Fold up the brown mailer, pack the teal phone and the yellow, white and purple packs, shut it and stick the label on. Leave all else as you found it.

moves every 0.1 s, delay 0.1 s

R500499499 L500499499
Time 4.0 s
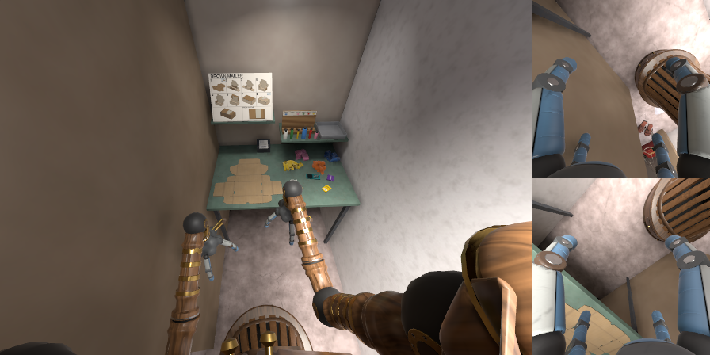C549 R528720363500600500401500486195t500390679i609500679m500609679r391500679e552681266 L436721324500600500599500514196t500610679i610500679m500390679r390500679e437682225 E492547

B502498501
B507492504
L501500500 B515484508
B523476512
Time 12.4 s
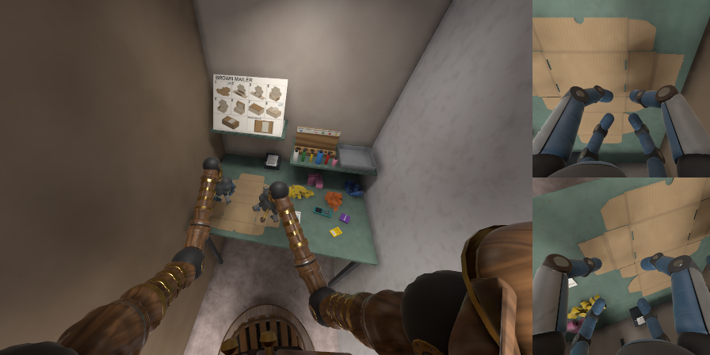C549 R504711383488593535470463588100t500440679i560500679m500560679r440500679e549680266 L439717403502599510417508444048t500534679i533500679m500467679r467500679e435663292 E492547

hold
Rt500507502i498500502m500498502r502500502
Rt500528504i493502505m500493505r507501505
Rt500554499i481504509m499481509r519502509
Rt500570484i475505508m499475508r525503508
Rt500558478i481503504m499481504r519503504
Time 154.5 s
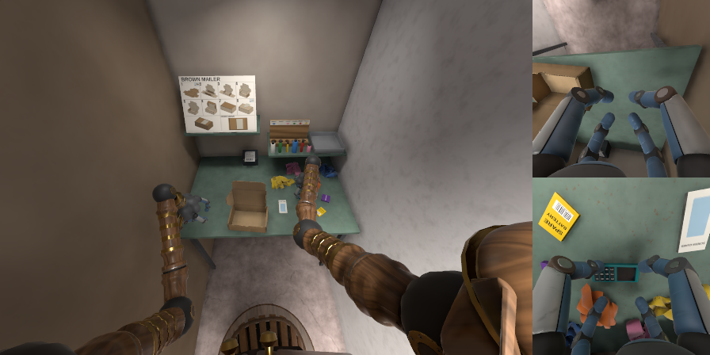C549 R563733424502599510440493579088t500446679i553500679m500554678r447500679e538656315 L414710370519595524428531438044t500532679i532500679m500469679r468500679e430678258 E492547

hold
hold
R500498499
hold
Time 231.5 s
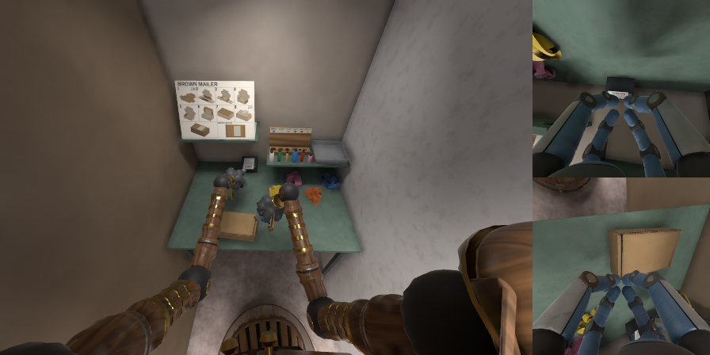C549 R494708365460590515447463577012t500484679i516500679m500516679r484500679e547681259 L459709435515565575431561461020t500519679i520500679m500480679r480500678e441671278 E492547

R496500486 L497499487 B511489505
R496499487 L497500488500501500500 B511489504
R495499487500501501500 L498499489 B511489504
R496499488 L498499489500501500500 B511490504
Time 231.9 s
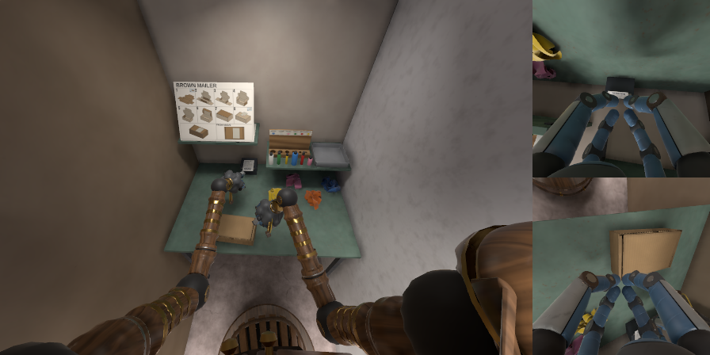C549 R492708359460590516448464577012t500484679i516500679m500516679r484500679e554682256 L458709430516565574430561462020t500519679i520500679m500480679r480500678e440673274 E492547

R496500488 L498500489 B510491504
R495500488 L497499490500501499500 B510491504
R495499489500501500500 L497499489 B509491503
R497499490 L498499490500501500500 B508492503
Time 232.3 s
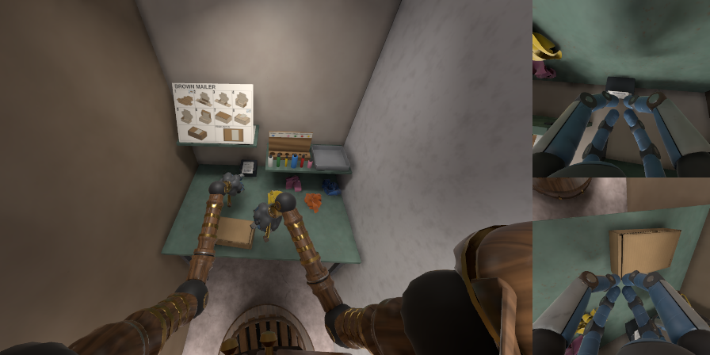C549 R490708354460590517449463578012t500484679i516500679m500516679r484500679e560682254 L457709426518565574430561463020t500519679i520500679m500480679r480500678e439675270 E492547

R497500490 L499499492 B508493503
R497499491 L498499492 B507493503
R497499492 L498499493500501500500 B506494502
R498500493 L498499494 B505495502
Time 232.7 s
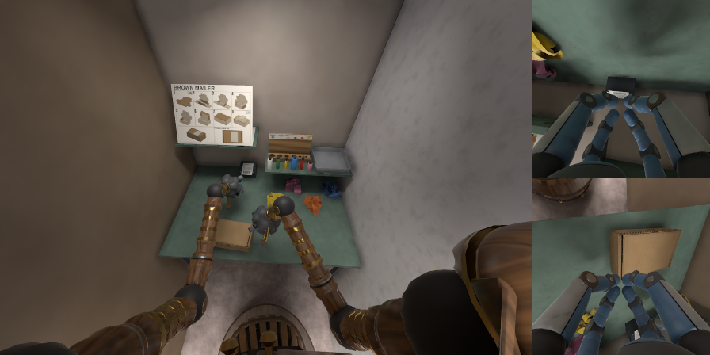C549 R489708350460590517450463578012t500484679i516500679m500516679r484500679e564682253 L456709422518565574430561463020t500519679i520500679m500480679r480500678e439676266 E492547

R498500494500501500500 L498499495 B505496502
R498499495 L498500495 B504496502
R498499496 L499499496 B503497501
hold
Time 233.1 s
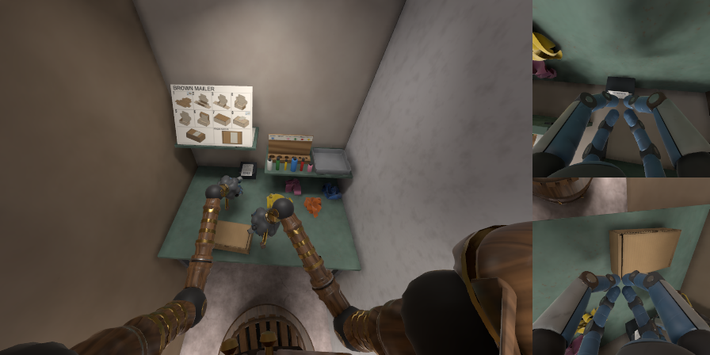C549 R488708348461590517451463579012t500484679i516500679m500516679r484500679e566682253 L455709420519565574430561464020t500519679i520500679m500480679r480500678e439677265 E492547

L500499498 B501499500
hold
R500500498
hold
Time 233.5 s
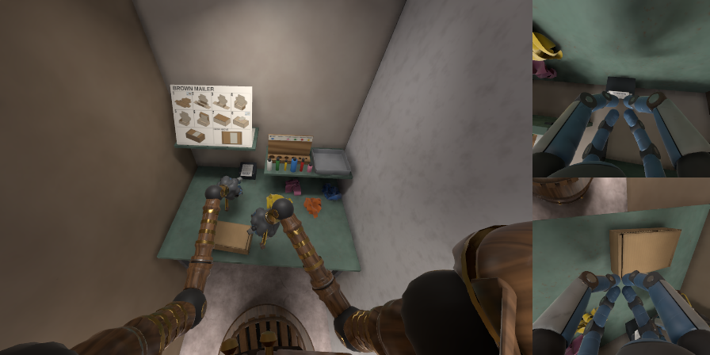C549 R487708348461590517450463579012t500484679i516500679m500516679r484500679e566682253 L455709420519565574430561464020t500519679i520500679m500480679r480500678e439677264 E492547

hold
R500499499
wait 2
E502501
E518512
E543529
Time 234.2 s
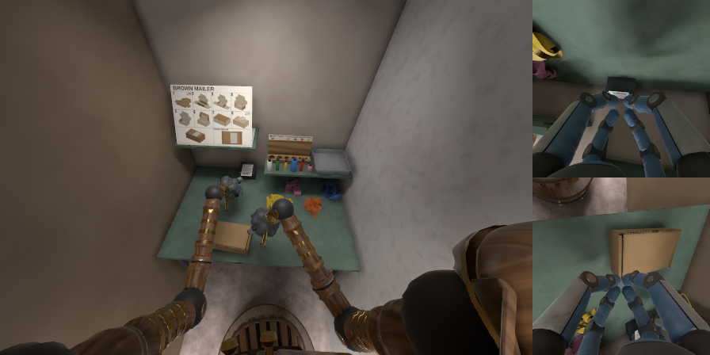C549 R488708348461590517451463579012t500484679i516500679m500516679r484500679e567682253 L456709420519565574429561464020t500519679i520500679m500480679r480500678e439677264 E492548

E565544
E569547
E551535
hold
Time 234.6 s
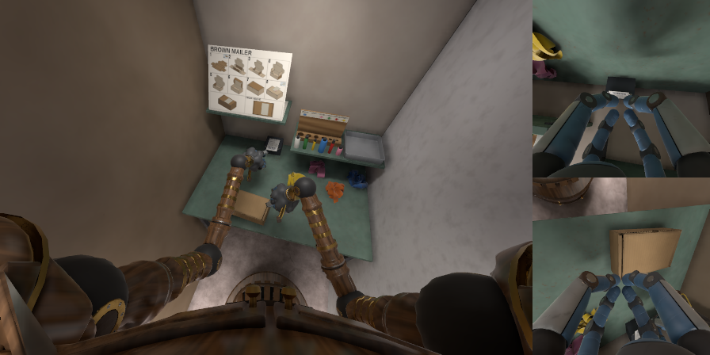C558 R515705349465590526470463588012t500484679i516500679m500516679r484500679e571679239 L500706426535565567423561481020t500519679i520500679m500480679r480500678e449674279 E505556

hold
hold
hold
hold
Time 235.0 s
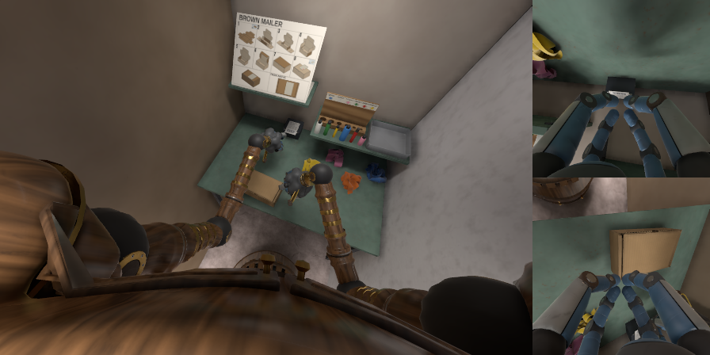C561 R527703348468590529478463591012t500484679i516500679m500516679r484500679e571677232 L519705426541565564422561488020t500519679i520500679m500480679r480500678e454672284 E510560

hold
L512499511506497500500
L524500524512495500500
L529503528514494501500
L528506527514494501500
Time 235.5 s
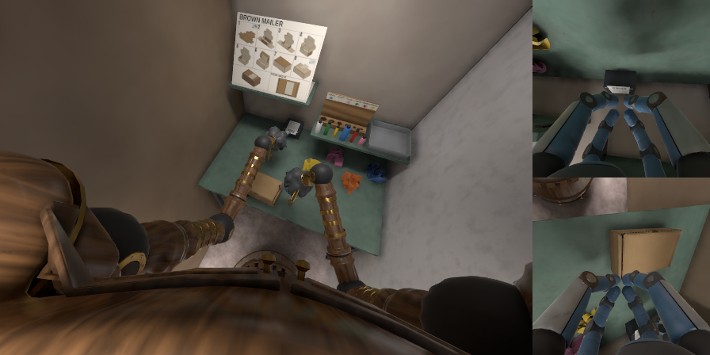C561 R527703348468590529478463590012t500484679i516500679m500516679r484500679e571677233 L526705434538558572422562491020t500519679i520500679m500480679r480500679e456671287 E510560

L523516521511496500500
L516526515507498500500
L508532510504499500500
L504532506
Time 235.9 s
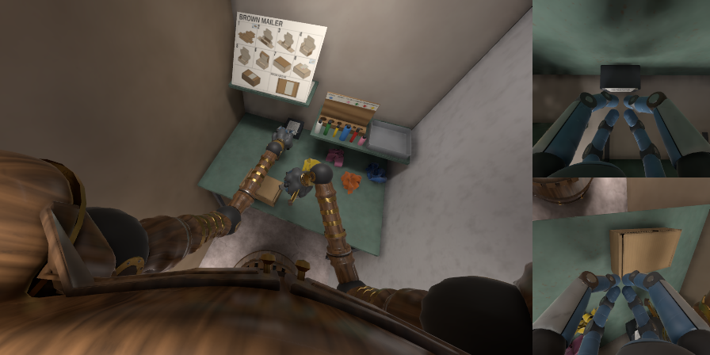C561 R526703348468590529478463591012t500484679i516500679m500516679r484500679e571677232 L534714443533548581422562496020t500519679i520500679m500480679r480500679e462668293 E510560

L501520502
hold
L500499499
hold
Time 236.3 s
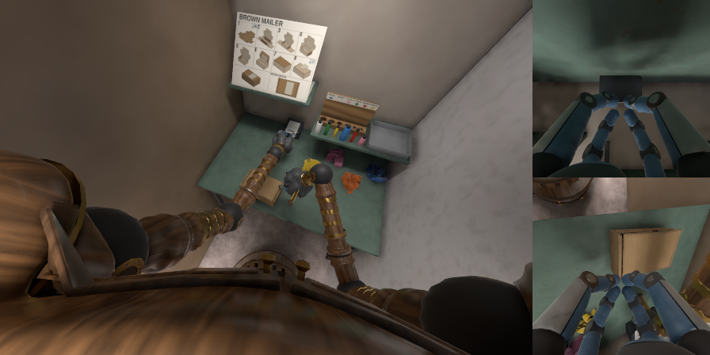C562 R526703347468590529478463591012t500484679i516500679m500516679r484500679e571677232 L535721445533547582422563496020t500519679i520500679m500480679r480500679e464666296 E510560

L501500501
L503502508
L506503516
L507502518
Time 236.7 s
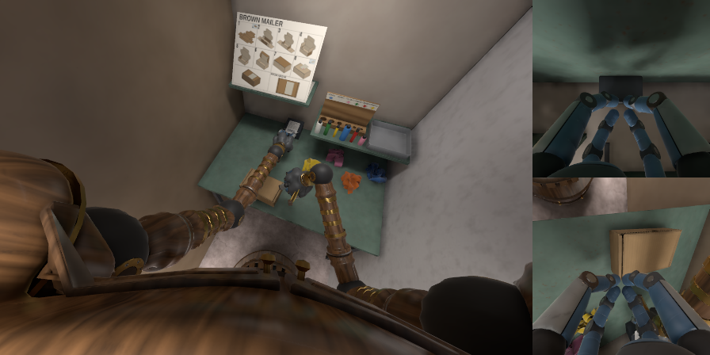C561 R527703348468590529478463590012t500484679i516500679m500516679r484500679e571677233 L536722448533547582422563496020t500519679i520500679m500480679r480500679e466665298 E510560

L507501516
L506500514
L505498512
L503498507
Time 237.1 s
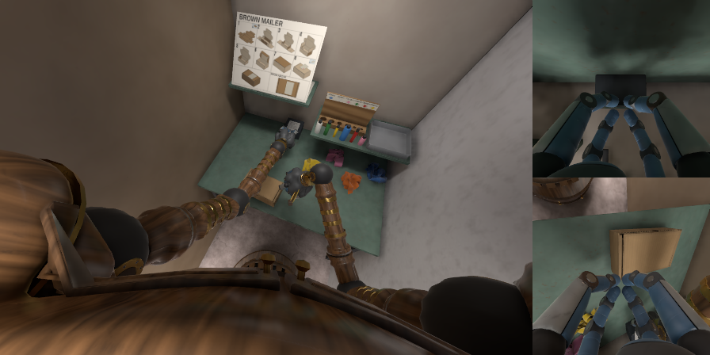C562 R526703347468590529478463591012t500484679i516500679m500516679r484500679e571677232 L539723455533547582422563496020t500519679i520500679m500480679r480500679e470658307 E510560

hold
hold
hold
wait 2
L497498499
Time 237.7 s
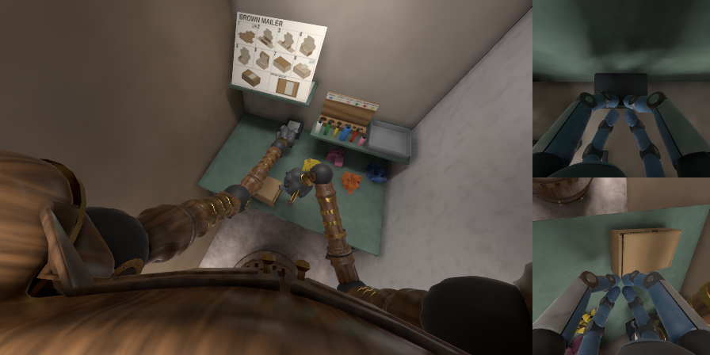C561 R526703347468590529478463590012t500484679i516500679m500516679r484500679e571677232 L540723456533547582422562496020t500519679i520500679m500480679r480500679e472656310 E510560

hold
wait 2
Lt500498500i498500500m500502500r502500500
Lt500495500i495500500m500505500r504500500
Lm500505500r504500500
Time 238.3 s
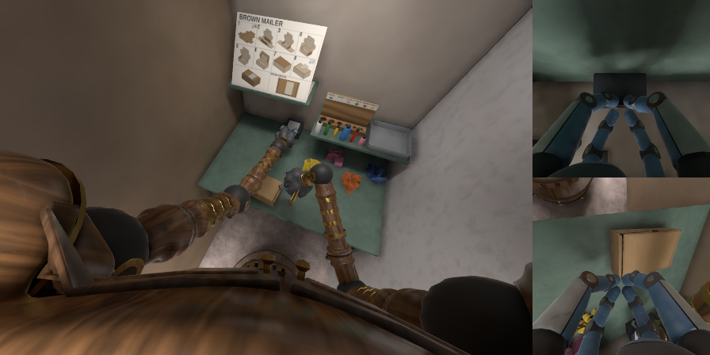C562 R526703347468590529478463591012t500484679i516500679m500516679r484500679e571677232 L539723456533547582422562496019t500519679i520500679m500480679r480500679e471657310 E510560

Lt500495500i495500500m500506500r505500500
Lt500495500i495500500m500503500r505500500
Lt500501500i494500500m500500499r500499500
Lt500501499i493500499r499500499
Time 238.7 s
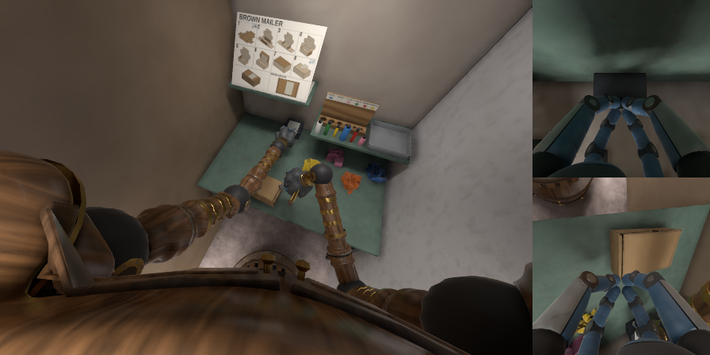C561 R526703347468590529478463590012t500484679i516500679m500516679r484500679e571677232 L539722456533547582422563496010t500514680i515500680m499485680r484500680e471657310 E510560

Li492500498
L499498499500499500500t500496499i494499497m501503499r504500499
Lt500493497i492499494m501508496r509500496
L499499499t500491496i488500492m501513494r513501494
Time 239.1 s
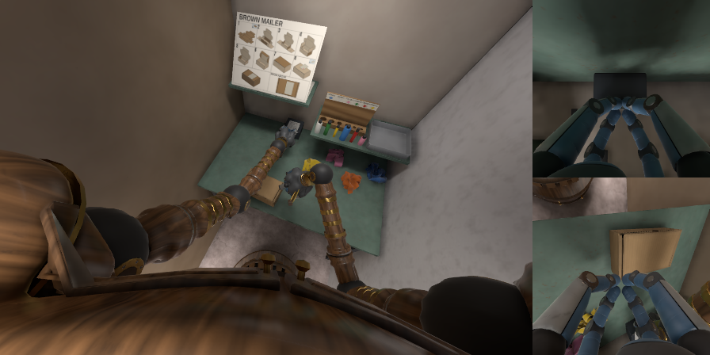C562 R526703347468590529478463591012t500484679i516500679m500516679r484500679e571677232 L539722456533547582422562496011t500515679i511500680m499484679r484499679e471657309 E510560

Lt500492495m501513493r513501493
Lt500493496i488500493
hold
hold
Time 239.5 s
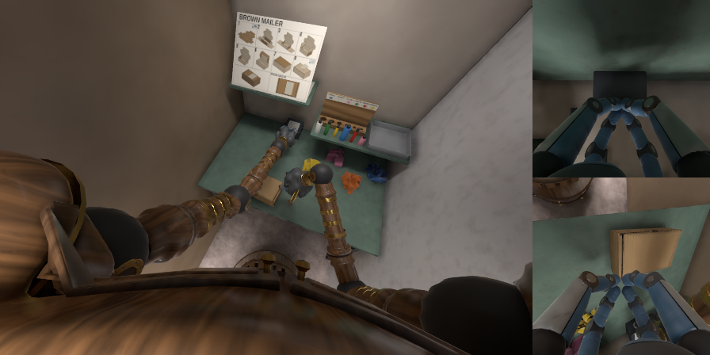C561 R526703348468590529478463590012t500484679i516500679m500516679r484500679e571677232 L539722457533546582422563496005t500512678i510500679m499487678r487499678e472657310 E510560

hold
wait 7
L499499498
L499495498
L499492497r510501494
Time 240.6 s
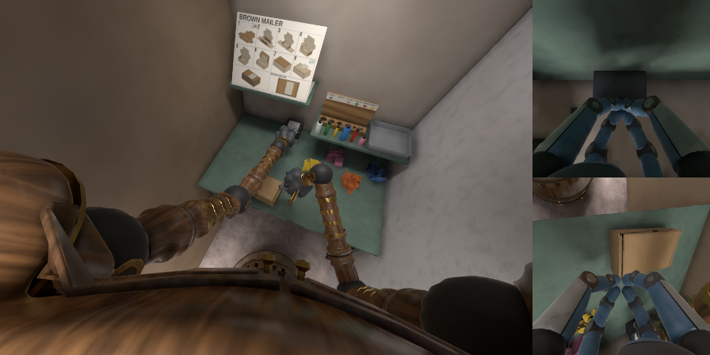C562 R526703347468590529478463591012t500484679i516500679m500516679r484500679e571677232 L539721457533546582422563496005t500511678i510500679m499487678r488499678e472657309 E510560

L498489496
L498486495t500495498i490501495m500508496r508501496
L498485495t500496498i492501496m500506497r506501497
L498485495
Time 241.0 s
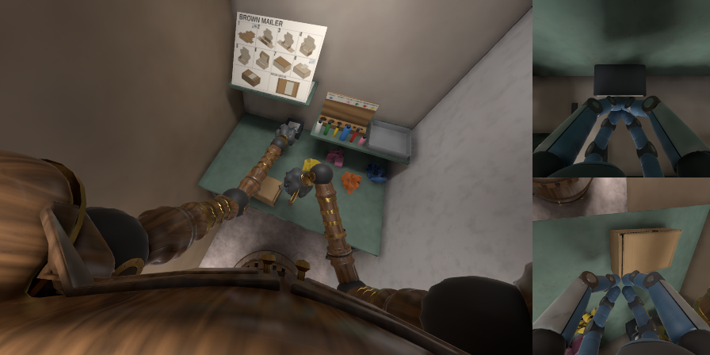C561 R526703347468590529478463590012t500484679i516500679m500516679r484500679e571677232 L539716455533547582422562495004t500511678i510500679m499488678r488499678e470659307 E510560

L498484496
L497483494
L496482491
L496480490i491501495m501507496
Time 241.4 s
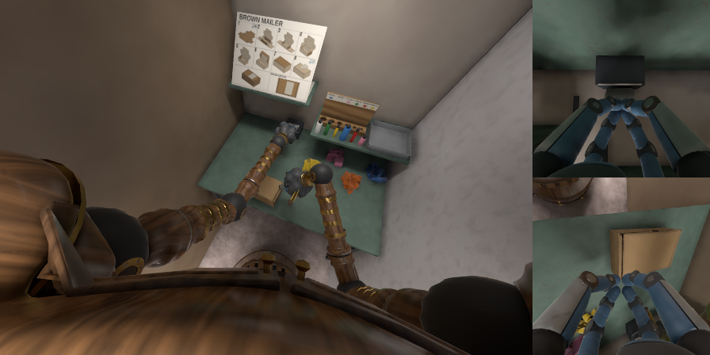C562 R526703347468590529478464591012t500484679i516500679m500516679r484500679e571677232 L538710453533547582422562495004t500511678i510500679m499488678r488500678e468661304 E510560

L496480490t500495497i490501494m501508495r508500495
L497477493t500494497i489501494m501510495r509500495
L498475496t500493496i489501493m501510494
L499472498
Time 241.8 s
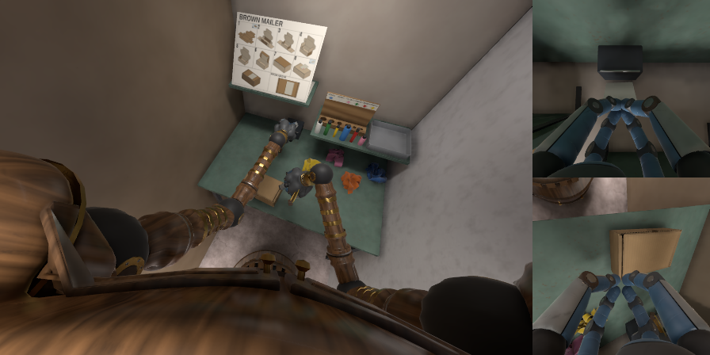C561 R526703348468590529478463590012t500484679i516500679m500516679r484500679e571677232 L536700450533547582422562495004t500511678i510500679m499488678r489500677e465664299 E510560

L499472499t500495497i490501494m501508496r508500496
L500481499i492501495m500507496r506500496
Lt500496498i492501496m500506497r506500497
L500498499
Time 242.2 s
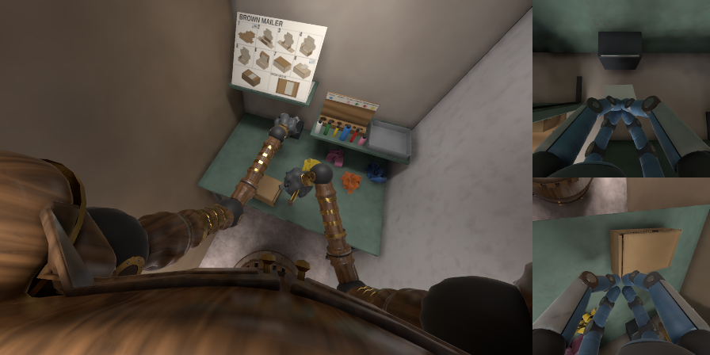C561 R526703348468590529478463591012t500484679i516500679m500516679r484500679e571677232 L536691449533547582422562495004t500511678i510500678m499488678r488500677e465664299 E510560

hold
L498499497
L491499482
L482499464500501500500
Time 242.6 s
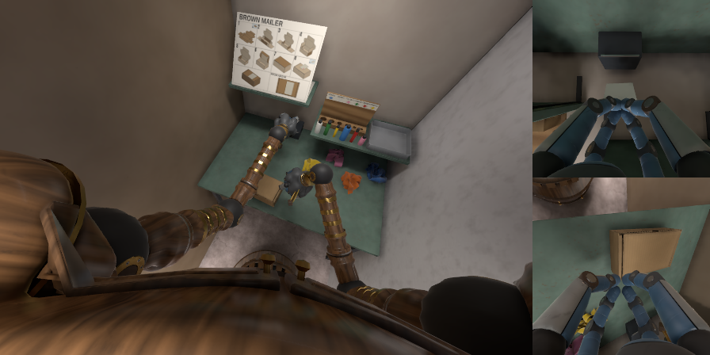C562 R526703347468590529478464591012t500484679i516500679m500516679r484500679e571677232 L536691448533547582422562495004t500512678i510500679m499488678r488500678e464665299 E510560

L477500455501502500500i491501495m501507496r507500496
L476499454501502500500t500494497i490501494m501508495r508500495
L476500455500502500500t500494496i489501493m501509494r509500494
L477501456t500493496m501510494
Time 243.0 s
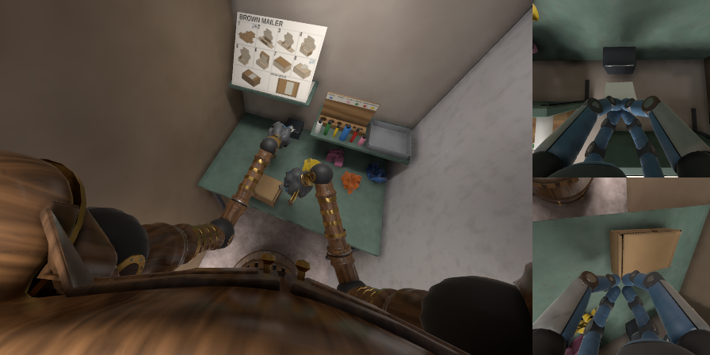C561 R527703348468590529478463590012t500484679i516500679m500516679r484500679e571677233 L526691429535547581422562498004t500511678i510500679m499488678r489500677e456672282 E510560

L477501456500501500500
L477500455500502500500
L476500455
L477500455501502499500
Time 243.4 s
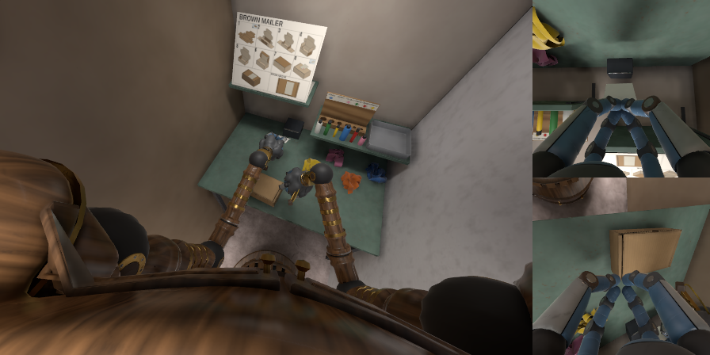C561 R527703348468590529478464591012t500484679i516500679m500516679r484500679e571677233 L516691410537547580422562499004t500511678i510500678m499488677r489500677e448677263 E510560

L477500455
L476500455500501500500
L477500455500502500500
L477500455500502500500
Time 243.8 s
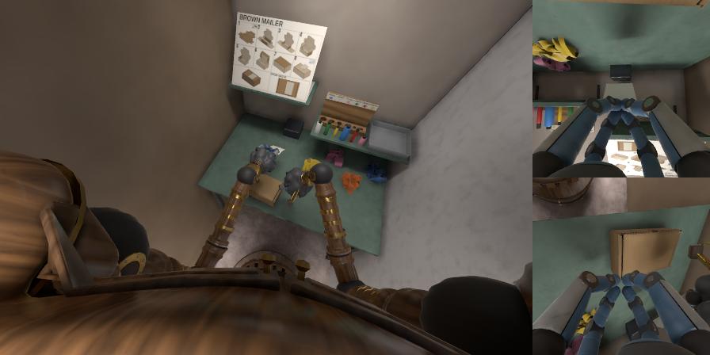C561 R527703348468590529478464591012t500484679i516500679m500516679r484500679e571677233 L506691390539547579422562501004t500511678i510500678m499488677r489500677e440677242 E510560

L477500455
L477500455500501500500
L477500455500502500500
L478501457501502500500
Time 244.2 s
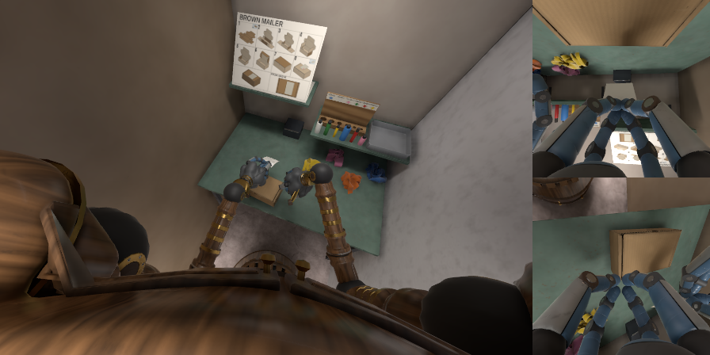C561 R527703348468590529478464591012t500484679i516500679m500516679r484500679e571677233 L496691371540547578422562503004t500511678i510500678m499488677r489500677e432673222 E510560

L482508464
L486517473500501500500
L491523483t500495497i490501495m500508496r507500496
L495524491t500496498i492501496m500506497r506500497
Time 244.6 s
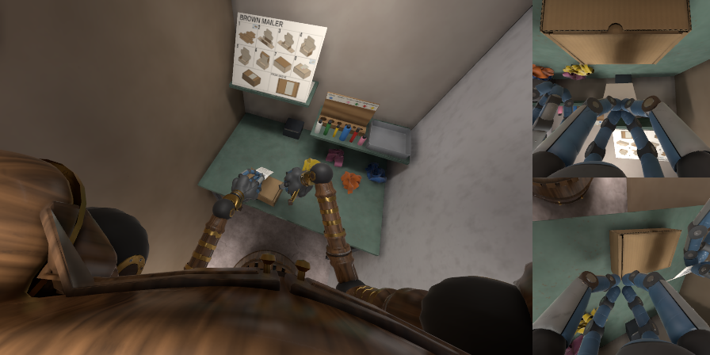C561 R527703348468590529478463590012t500484679i516500679m500516679r484500679e571677234 L489696357542547578422562505004t500511678i510500678m499488677r489500677e423666206 E510560

L497516496
L500505498
Lm501506497
hold
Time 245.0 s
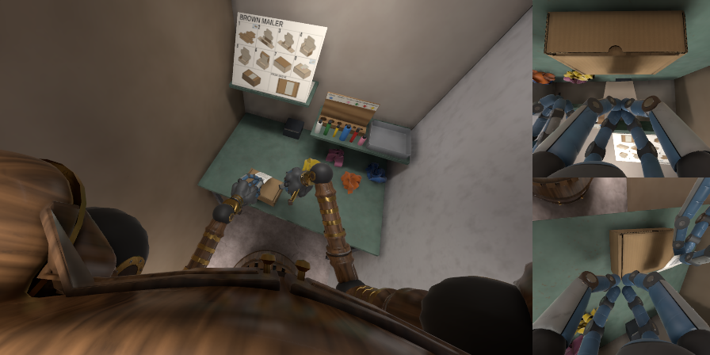C561 R527704348468590529478464591012t500484679i516500679m500516679r484500679e571677233 L489702355542547578422562505004t500512678i510500679m499488678r488500677e421664204 E510560

hold
hold
hold
L501500499
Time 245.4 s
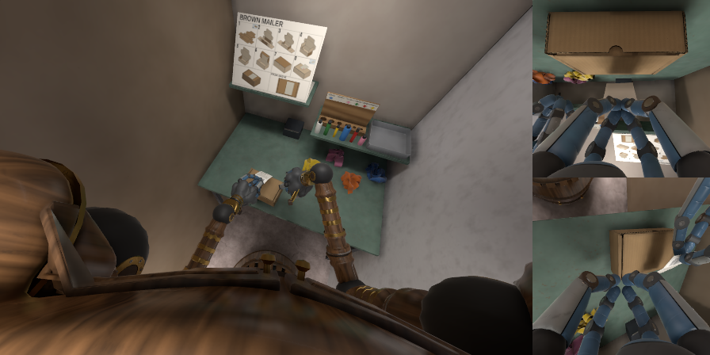C561 R527703348468590529478463590012t500484679i516500679m500516679r484500679e571677233 L489702355542547578422562505004t500512678i510500679m499488678r488500677e421664204 E510560

hold
hold
hold
R486503511497499502500 L501507499
R472507524494497504500 L501515499
